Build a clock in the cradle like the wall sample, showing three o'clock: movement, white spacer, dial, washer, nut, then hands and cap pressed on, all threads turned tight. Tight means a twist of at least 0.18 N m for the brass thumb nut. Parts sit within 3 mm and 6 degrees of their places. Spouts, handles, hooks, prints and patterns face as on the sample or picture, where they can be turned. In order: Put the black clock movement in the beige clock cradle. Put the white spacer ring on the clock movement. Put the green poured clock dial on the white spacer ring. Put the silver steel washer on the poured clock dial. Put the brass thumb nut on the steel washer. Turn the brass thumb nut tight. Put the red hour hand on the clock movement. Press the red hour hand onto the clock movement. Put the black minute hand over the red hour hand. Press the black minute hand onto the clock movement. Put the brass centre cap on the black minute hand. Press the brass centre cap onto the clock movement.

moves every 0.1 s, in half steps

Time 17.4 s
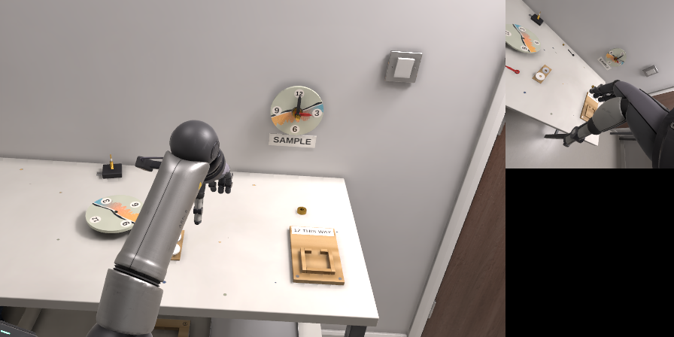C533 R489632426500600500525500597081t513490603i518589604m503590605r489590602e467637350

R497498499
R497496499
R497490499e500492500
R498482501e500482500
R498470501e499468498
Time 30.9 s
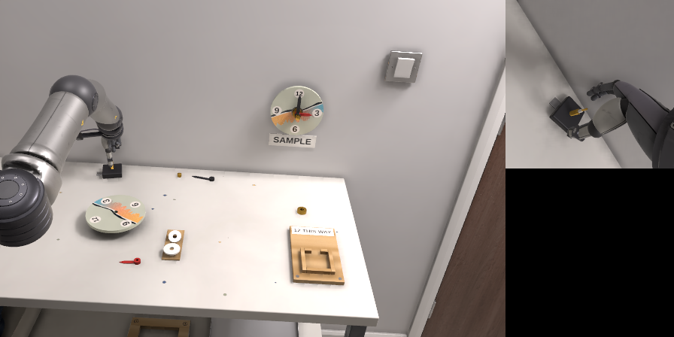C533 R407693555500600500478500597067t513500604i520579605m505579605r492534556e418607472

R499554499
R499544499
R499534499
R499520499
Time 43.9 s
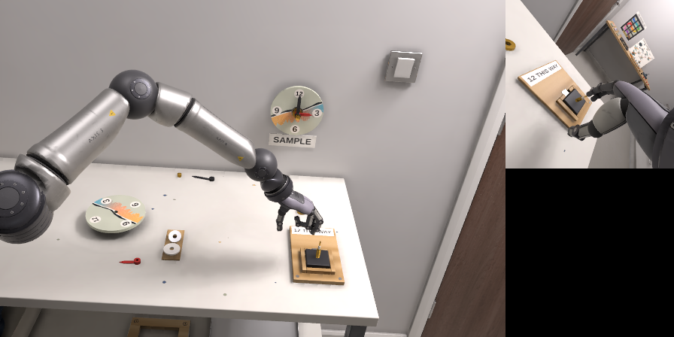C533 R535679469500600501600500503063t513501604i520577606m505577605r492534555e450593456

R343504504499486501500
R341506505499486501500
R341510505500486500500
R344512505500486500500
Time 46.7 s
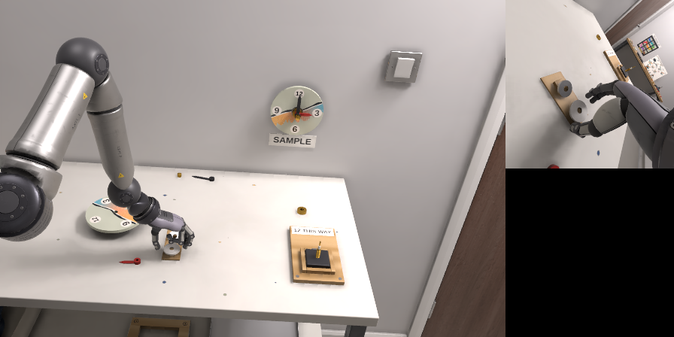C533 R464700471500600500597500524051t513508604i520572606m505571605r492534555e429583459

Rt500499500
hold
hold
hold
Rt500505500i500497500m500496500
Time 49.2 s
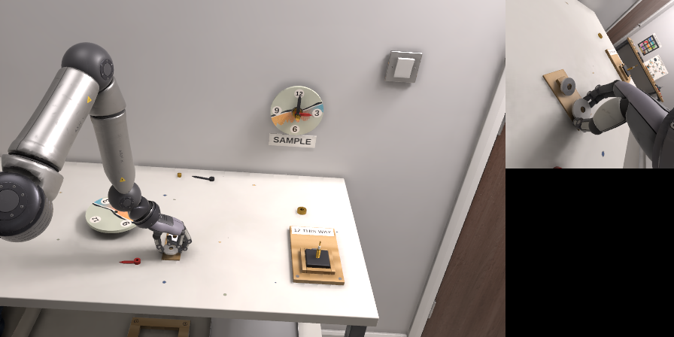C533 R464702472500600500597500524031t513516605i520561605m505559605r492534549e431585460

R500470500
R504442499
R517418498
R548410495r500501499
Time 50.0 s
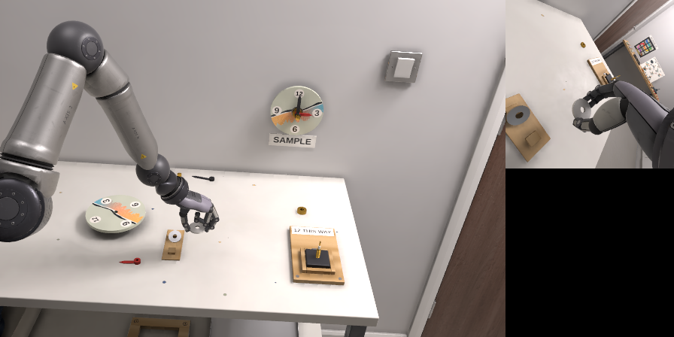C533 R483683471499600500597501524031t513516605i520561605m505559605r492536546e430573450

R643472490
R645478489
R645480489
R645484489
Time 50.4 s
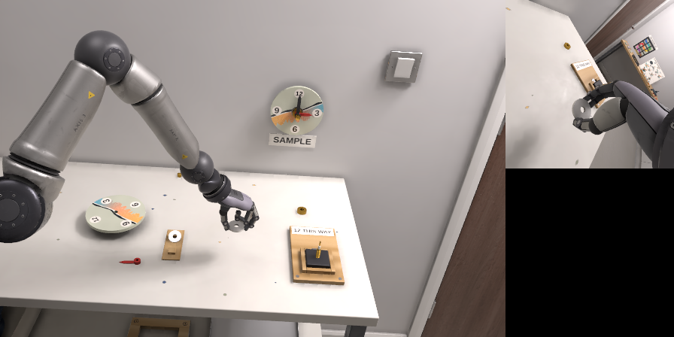C533 R506680470499600500597501524031t513516605i520561605m505559605r492536546e442575446

R646486490
R644490492
R644492492
R644494492
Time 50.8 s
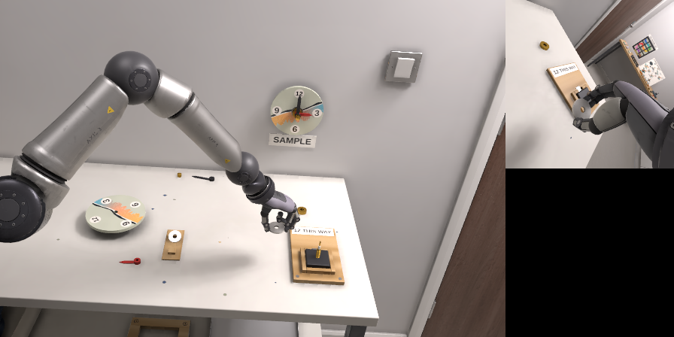C533 R529679468499600500597501524031t513516605i520561605m505559605r492536546e454582444

R643496490
R629502490
R608508494
R572520494
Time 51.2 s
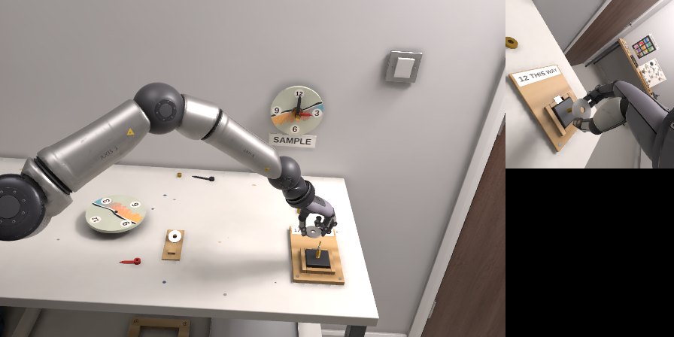C533 R549680467499600500597501524031t513516605i520561605m505559605r492536546e465595443

R538526497
R513522499
R503512500
hold
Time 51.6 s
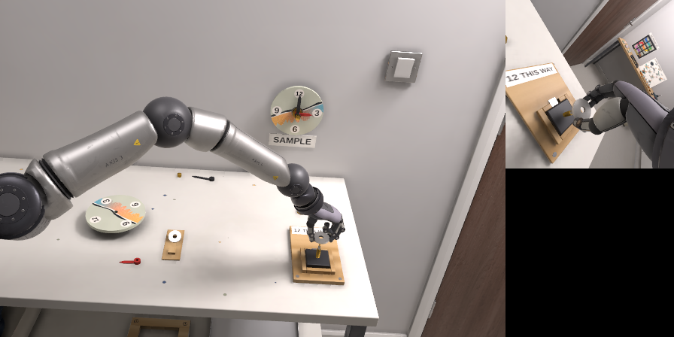C533 R553683467500600500597500524031t513516605i520561605m505559605r492536546e469601442

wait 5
R497498500
hold
Rt502513498
R497504500
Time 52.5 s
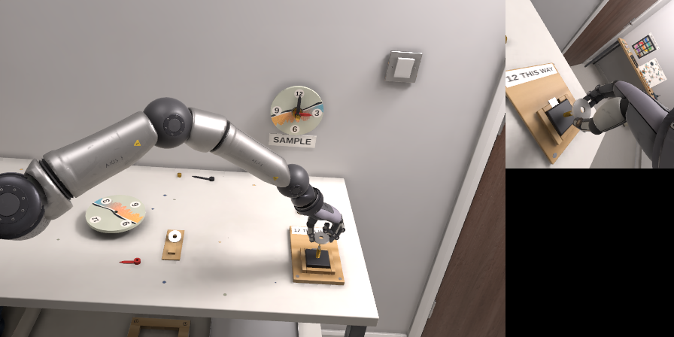C533 R553683467500600500597500524031t513516605i520561605m505559605r492536546e469601442

R496514501
R496526501
R497536500
R497536497
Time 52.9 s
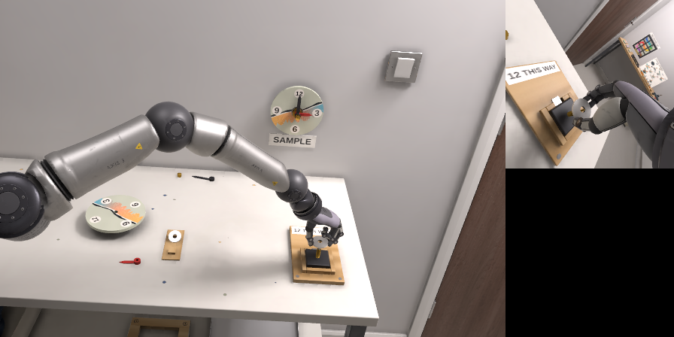C533 R553688467500600500597500524031t514516605i520561606m505559605r492536546e469603442

R497532497
R497528500
R497528500
R497528500
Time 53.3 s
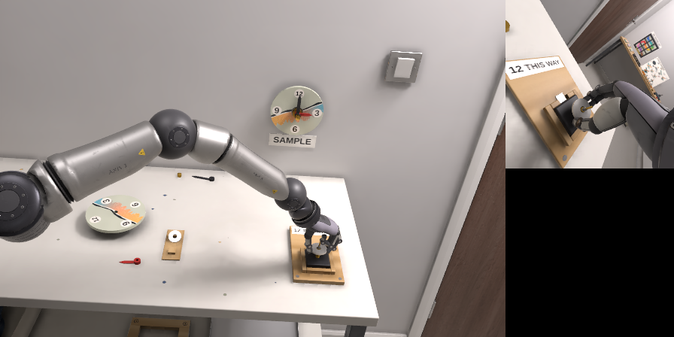C533 R553693467500600500597500524031t514516605i520561606m505559605r492536546e471607442

R499528499
R499522499
hold
hold
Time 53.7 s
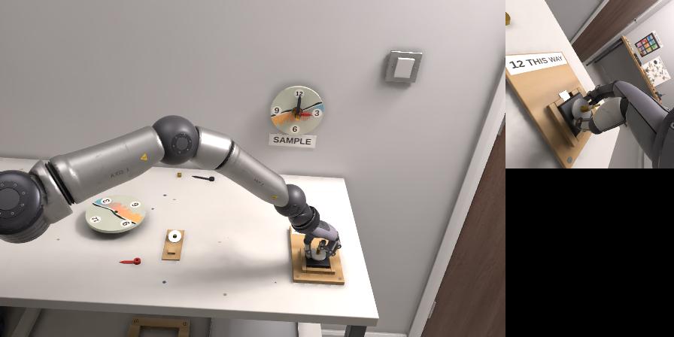C533 R553696467500600500597500524031t514516605i520561606m505559605r492536546e471610442

hold
hold
Rt500507499i499496500m500498500
Rt500501500i500499500m500499500
Rt500499500i500501500m500501500
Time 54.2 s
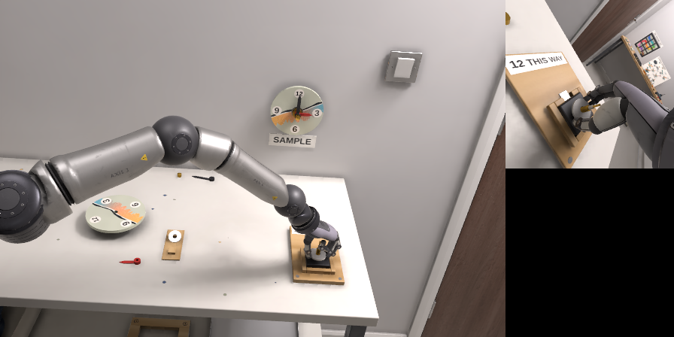C533 R553696467500600500597500524033t513515605i520561606m505560606r492536546e472610442

Rt500497500i500503500m500502500
Rt500497500i500504500m500504500
Rt500494500i500506500m500507500r500499502
Rt500496500r500499504
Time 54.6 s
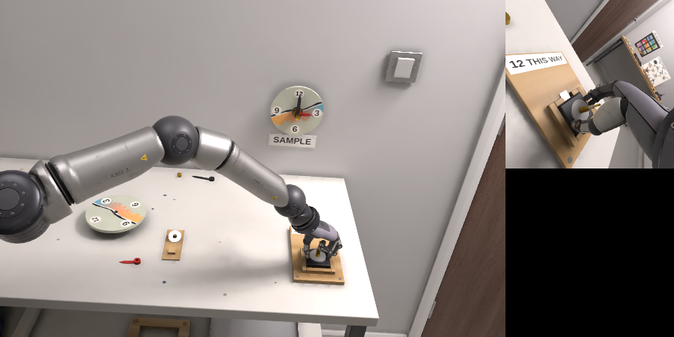C533 R553696467500600500597500524043t513511605i520567606m505565606r492535548e472610442

Rt499498500r500499504
Rr500499505
Rt499501500r500499505
hold
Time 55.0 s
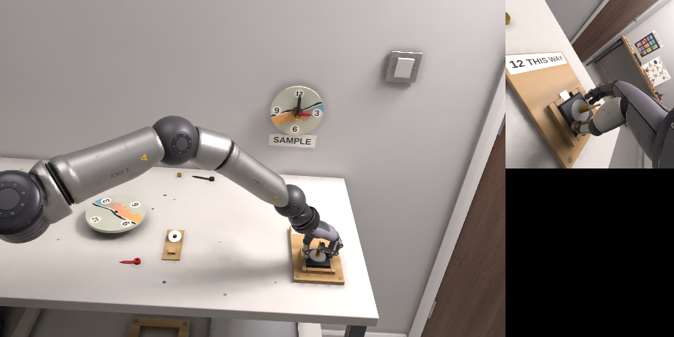C533 R553696467500600500597500524045t512510605i520568606m505568606r492534554e472610442

hold
R497478500t500507500i500493500m500492500r500500501
R496456501t500503500i500496500m500496500
R491422503t501506499i500497499m500497499
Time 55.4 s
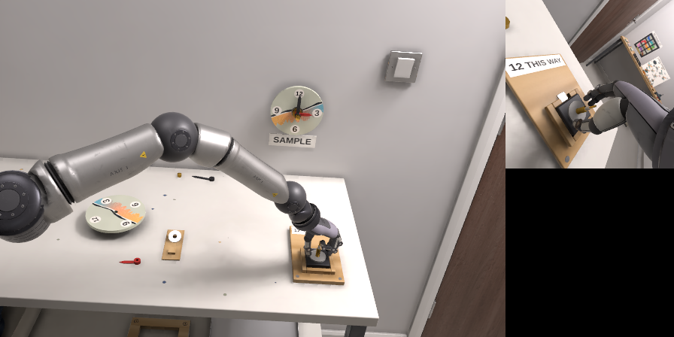C533 R553693467500600500597500524037t512514605i520564606m505563606r492534555e471608442

R480398505500498503500t500503500i500495500m500496500
R452406516497498514500t500504500i500494500m500495500
R417432529491498528500t500504500m500495500
R389462543488498539500t500505500i500496500e443462544
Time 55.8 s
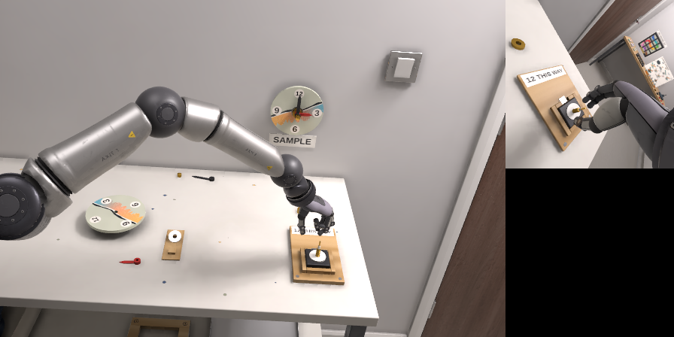C533 R545680470491600498596509525026t513519605i520558606m505558605r492534555e466597443

R370484550486496546500t500504499i500497499m500498499e442474547
R362496555488496548500t500502500i500499500m500499500e447482543
R357500554486496549500
R356502555486496549500
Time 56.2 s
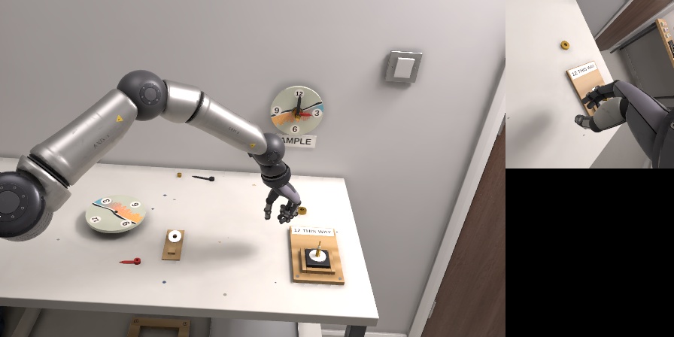C533 R522679479466594491590535526023t513522605i520557606m505557605r492534555e456593451

R356502555485496548500
R357504557485496548500
R357504557485496548500
R357506554485496548500
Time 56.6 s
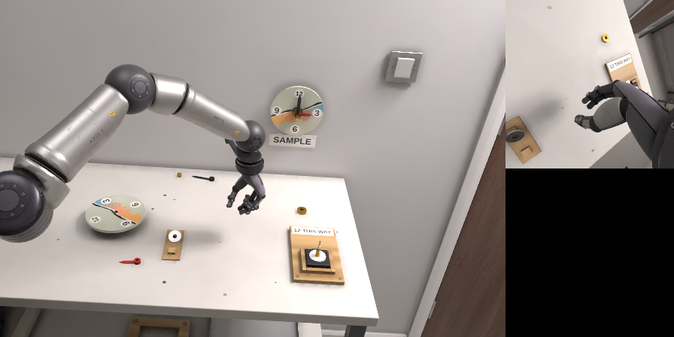C533 R499679487444581483577559523022t513522605i520557606m505557605r492534555e450592455

R357508554485496548500
R357510554485496548500
R357512554485498548500
R357512554485498548500
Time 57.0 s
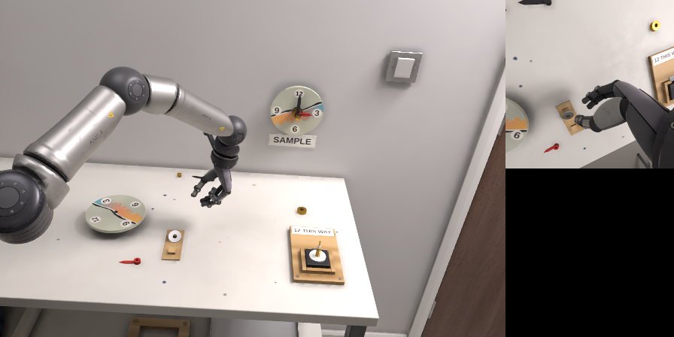C533 R476681496426562475559578519022t513522605i520557606m505557605r492534555e446595459

R357514554485498548500
R357518554485496548500
R365522550485496545500
R390534539488498537500
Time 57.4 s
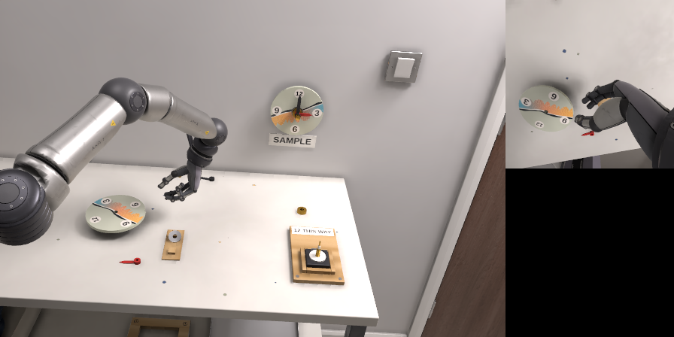C533 R454683504413539469537592512022t513522605i520557606m505557605r492534555e444603464

R423544527494498525500
R457548513497500514500
R480546505
R492532500
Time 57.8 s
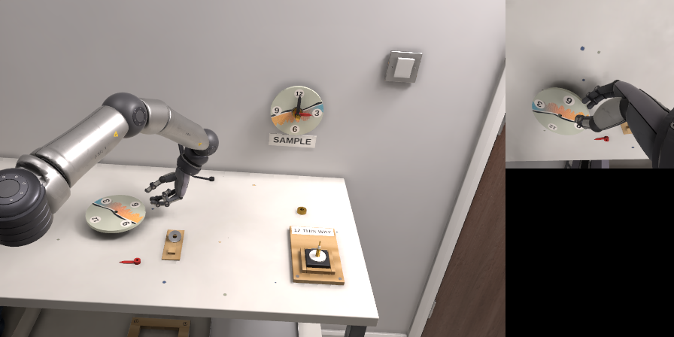C533 R446690507410531468529595510022t513522605i520557606m505557605r492534555e443612466

hold
R499506499
hold
hold
hold
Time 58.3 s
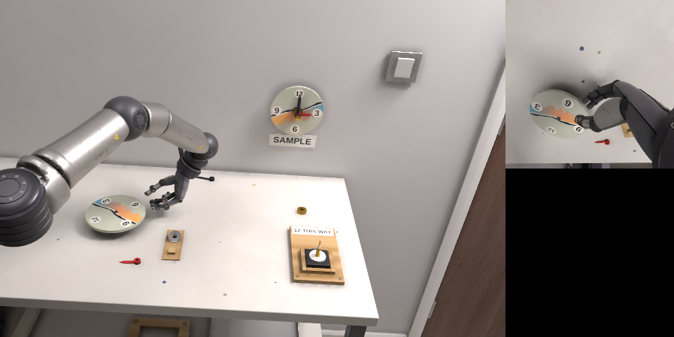C533 R446692507410531468529595510022t513522605i520557606m505557605r492534555e443614466

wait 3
R500498497
hold
hold
R500508497
R500518497
R497530497
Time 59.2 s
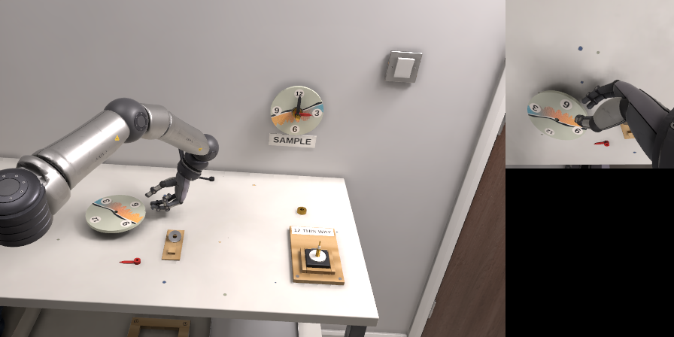C533 R447694507410531468529595510022t513522605i520557606m505557605r492534555e444614466

R493534496
R482528493
R473516490e484496507
R466506485e479480507
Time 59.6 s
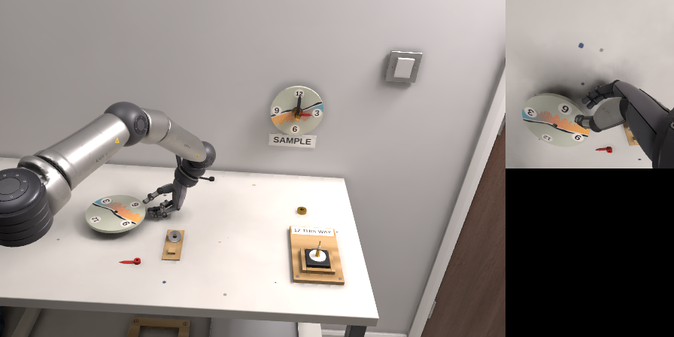C533 R444698506410531468529595510022t513522605i520557606m505556605r492534555e443617467

R464500485
R464498485
R466498485
R472498488m501501500
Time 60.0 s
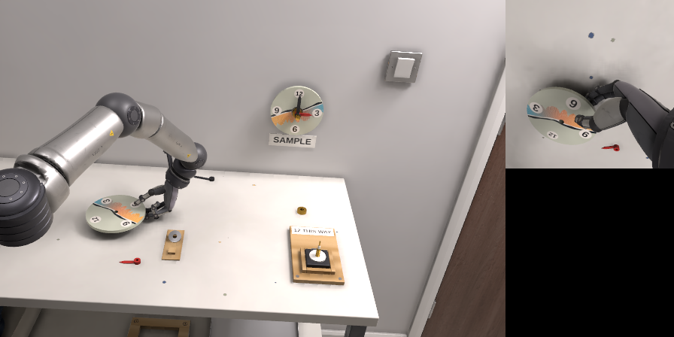C533 R439698504410531468529595510022t513522605i520557606m505556605r492534555e440613468

R476496490
hold
hold
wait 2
Rt500507500m499500500
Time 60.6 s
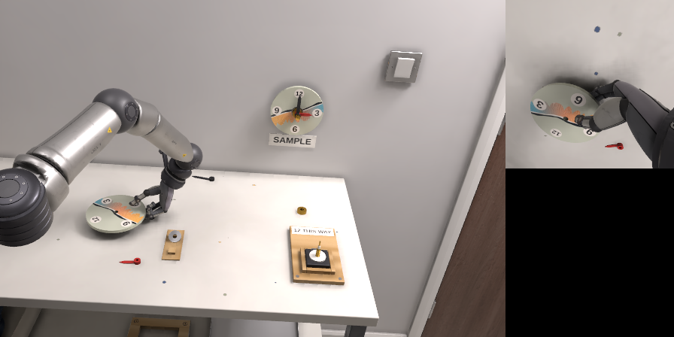C533 R437698503410531468529595510023t513522605i520557606m506557605r492534555e439610468

Rt501518497
Rt503523492
Rt504523490
Rt504519491
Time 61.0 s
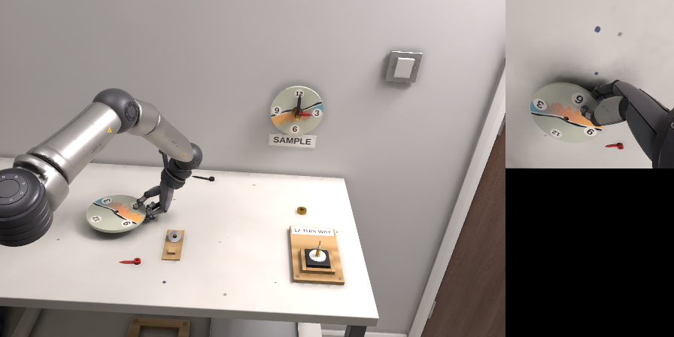C533 R437698503410531468529595510004t515541600i520558606m505558605r492534555e439610468

Rt504519488
R499500499t504520485
Rt503520484i499496499
Rt503518486i499494499
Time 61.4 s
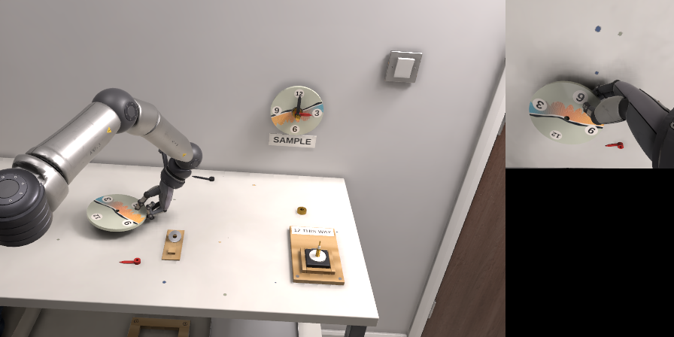C533 R437697503410531468529595510002t516546597i521562606m505560606r492534555e439610468

Rm500496499
hold
hold
R499488499
R501470499
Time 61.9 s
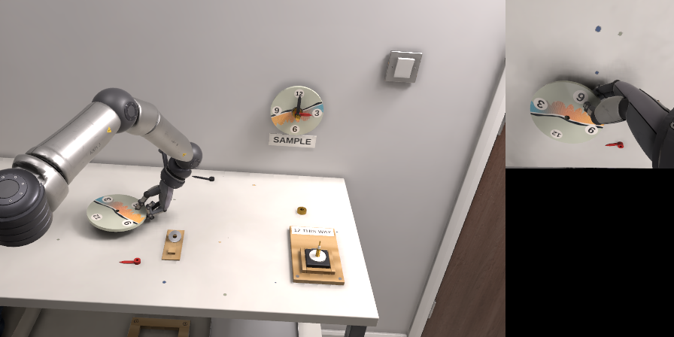C533 R437697503410531468529595510001t516548596i521562606m505561606r492534555e439610468

R506442497
R511420495500498500500t503514489
R517420492500486500500i499491499m500493498
R523434489500472500500t502512490
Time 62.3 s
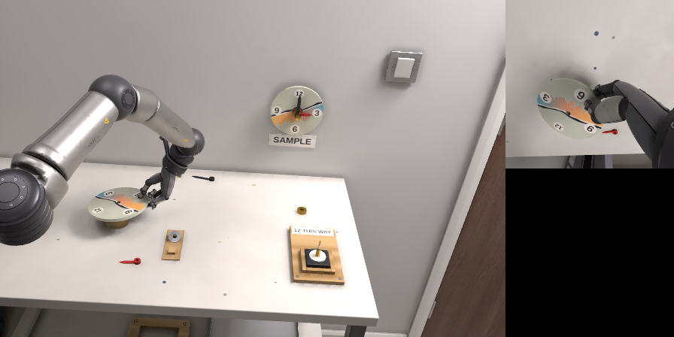C533 R439686502411531465529595511000t517550595i521564606m505562606r492534555e438603466

R530454488500460500500t502512491
R536468488500452500500
R540476487500448500500
R543478484500446500500
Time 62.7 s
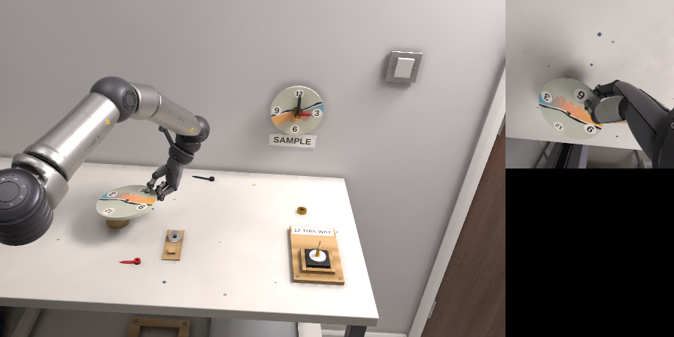C533 R445681500423531444525595519000t517550595i521564606m505562606r492534555e439603466

R544480483499446501500
R546482481499446501500
R546484481500446500500
R544484480500446500500
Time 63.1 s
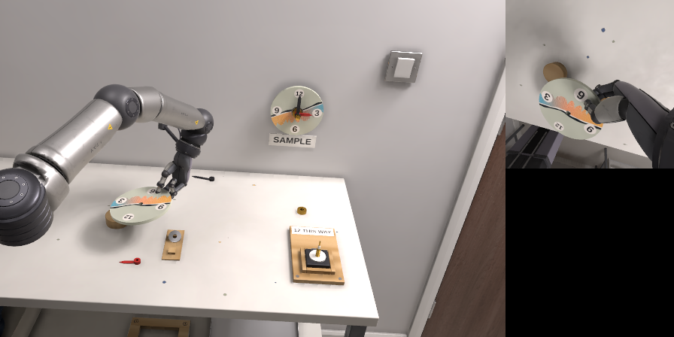C533 R453678497443531424519595525000t517550595i521564606m505562606r492534555e440608467

R544484480500446500500
R541484480500446500500
R543484481500446500500
R543486478500446500500
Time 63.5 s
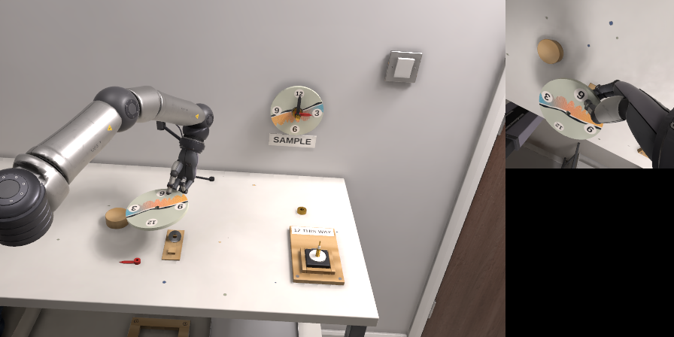C533 R461676493468531411511595529000t517550595i521564606m505562606r492534555e439609467

R543486478500446500500
R543486478500446500500
R543486478500446500500
R544488477500446500500e480480502
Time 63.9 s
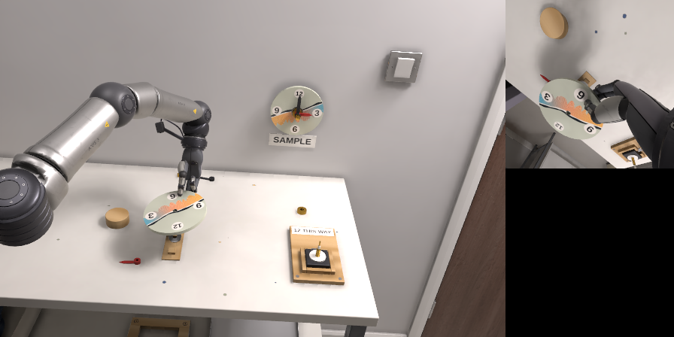C533 R469674490495531405501595531000t517550595i521564606m505562606r492534555e438607467

R543488475499446499500e480476502
R543488475499446499500
R543488475500446500500
R543490475500446500500
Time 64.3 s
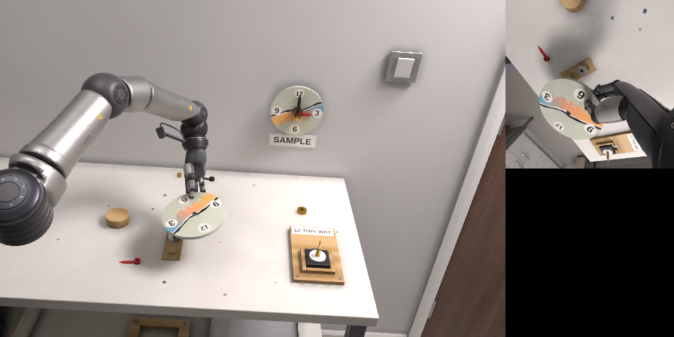C533 R477673487523531408492595530000t517550595i521564606m505562606r492534555e435602467

R543490475500446500500
R544490474500446500500
R544490474500446500500
R543492473500446500500
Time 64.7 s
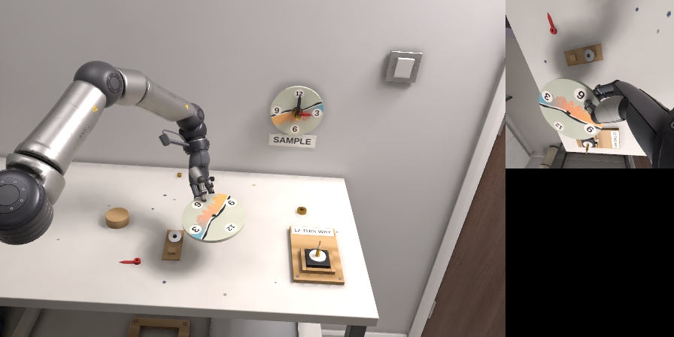C533 R485672483549531418484595527000t517550595i521564606m505562606r492534555e433596465

R543492473499446499500
R542492474499448499500
R529494481500462500500
R516494488500478500500
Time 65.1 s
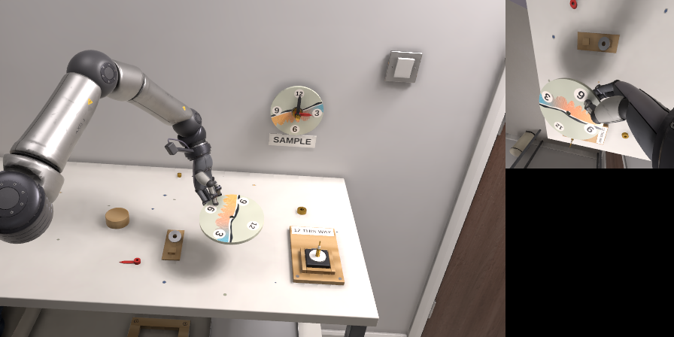C533 R492671480568531434478595522000t517550595i521564606m505562606r492534555e432590463

R504496496
hold
hold
hold
R513496490500484500500
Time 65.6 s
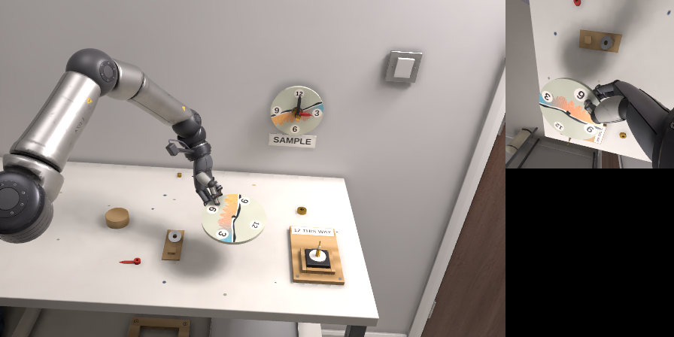C533 R493671480570531435477595521000t517550595i521564606m505562606r492534555e431589462

R529496481500468500500
R540494473500454500500
R544494471500448500500
R544494471500446500500
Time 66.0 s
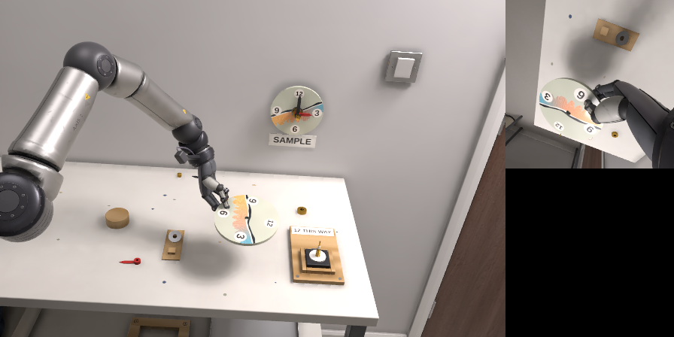C533 R499671477583531453473595515000t517550595i521564606m505562606r492534555e432585459

R546494470500446500500
R546494470500446500500
R547494471500446500500
R547496471500446500500
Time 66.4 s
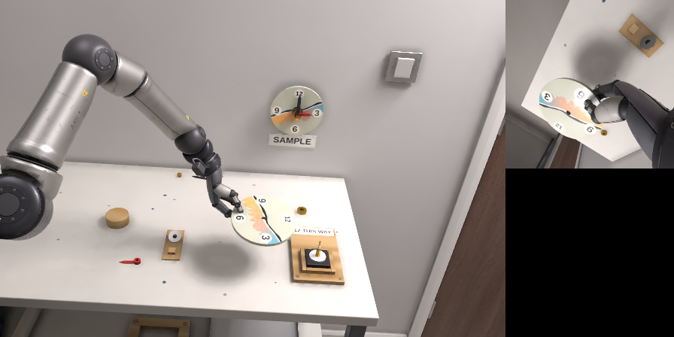C533 R508670474593531480469595507000t517550595i521564606m505562606r492534555e433580455

R549496470500446500500
R549496470501446499500
R549496470501446499500
R549496470499446499500
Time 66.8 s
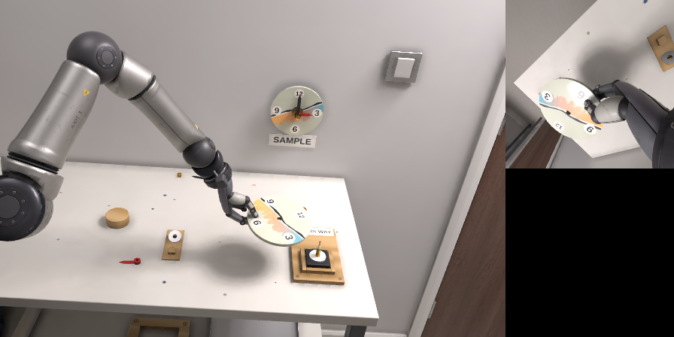C533 R516670470595531508469595498000t518550595i521564606m505562606r492534555e437577451

R549496470499446499500
R550496471500446500500
R552496470500446500500
R553496471501448499500
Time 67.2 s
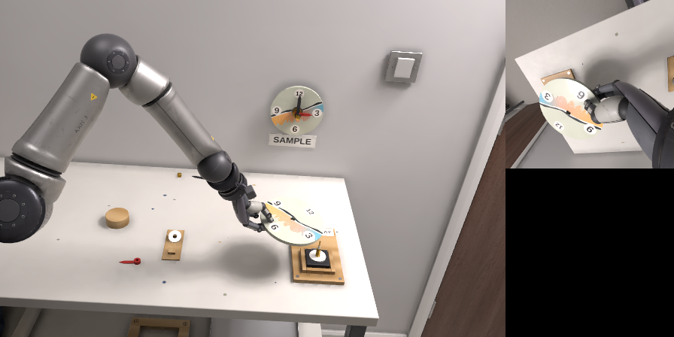C533 R524670466588531535471595488000t518550595i521564606m505562606r492534555e445576445

R553496471500448497500e563506450
R553498471501446499500e552518470
R553498471500446500500e541530494
R553498471500446500500e539542506
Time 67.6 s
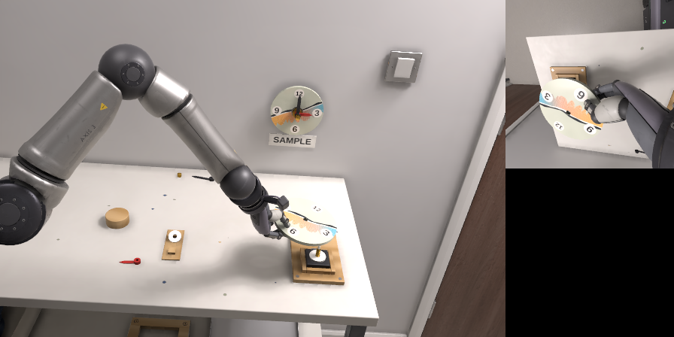C533 R533669463574531560476595481000t518550595i521564606m505562606r492534555e454577439

R553498471499446499500
R553498474499446499500
R554498473499446499500e557552484
R550500474500446500500e557562487
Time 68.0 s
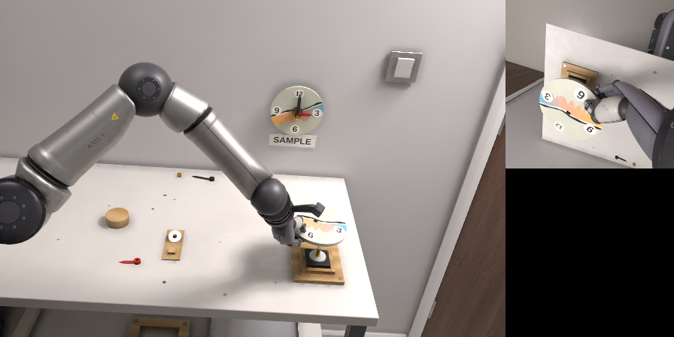C533 R541669460554531579483595474000t518550595i521564606m505562606r492534555e461584439

R546506475500448500500
R539518480500458500500
R531530484500468500500
R520540489
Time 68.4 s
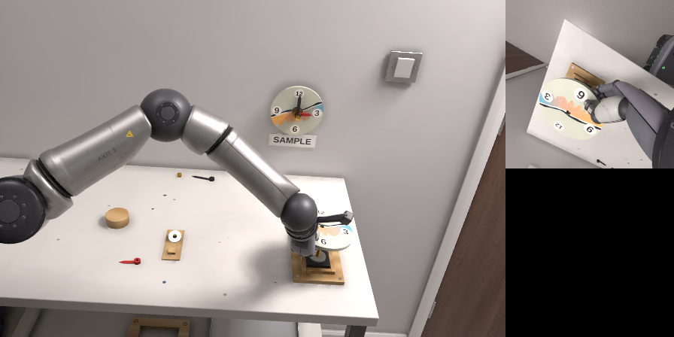C533 R547673457534531589488595471000t518550595i521564606m505562606r492534555e469594436

R511542495
R501532499501498499500
hold
hold
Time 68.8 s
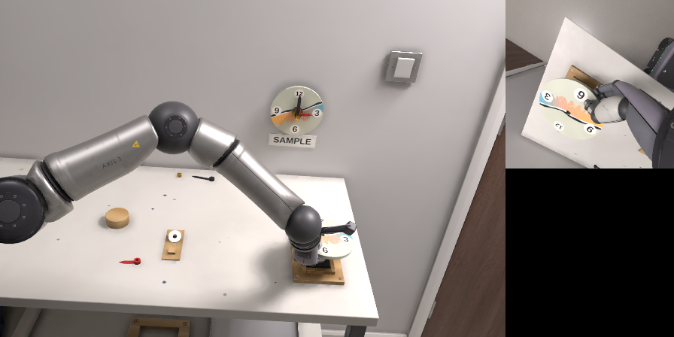C533 R548678456532531589489595471000t518550595i521564606m505562606r492534555e473599434

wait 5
R499496501
hold
hold
hold
hold
R497498500
hold
hold
hold
R496502498502496490500
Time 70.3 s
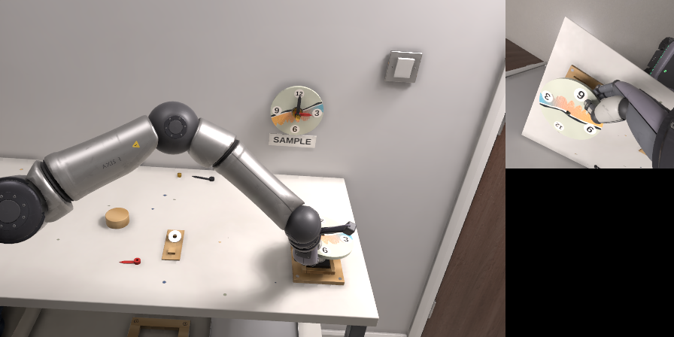C533 R548678457532531589489595471000t518550595i521564606m505562606r492534555e473599434

R494508497503492480500
R494516497505488473500e503508500
R496522496505488473500e507516499
R496530496505492479500
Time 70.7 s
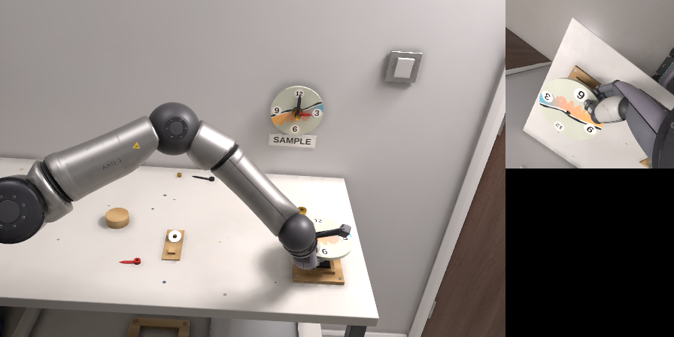C533 R547680456531525592502596473000t518550595i521564606m505562606r492534555e473600434

R497536497
R496538498
R497534500
R497526503
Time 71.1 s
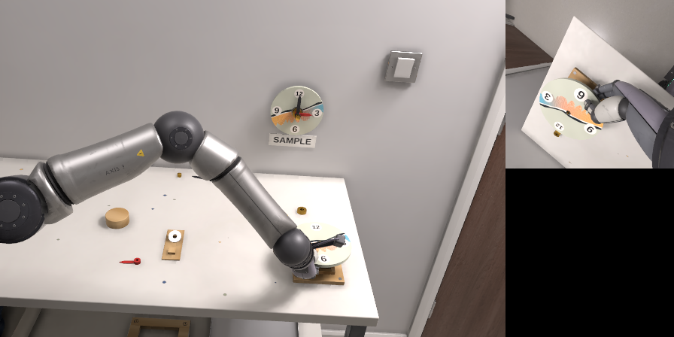C533 R547686456531522593507596474000t518550595i521564606m505562606r492534555e475603432

R497516503
R497508500
R496504498
R497502497
